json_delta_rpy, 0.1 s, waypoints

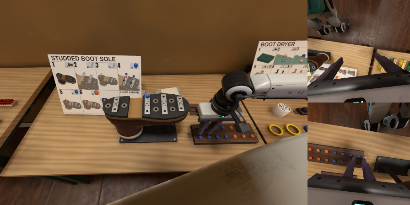R 299 -297 814, 0 0 -100, 29 96 0, 26. L 365 381 1088, 0 0 -100, 0 100 0, 128. Base. Head -18 52. Camera 141 -23 1305, 59 -19 -79, -31 -95 0

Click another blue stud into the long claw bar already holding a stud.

{"right": {"position": {"x": 0.0, "y": 0.0, "z": -56.0}, "rotation": {"roll": 0.3, "pitch": 0.2, "yaw": -0.3}}, "left": {"position": {"x": 0.2, "y": 0.2, "z": 0.4}}, "base": {"forward": 0.0, "left": 0.0, "turn_left": -0.1}, "head": {"pan": 0.9, "tilt": -0.5}}
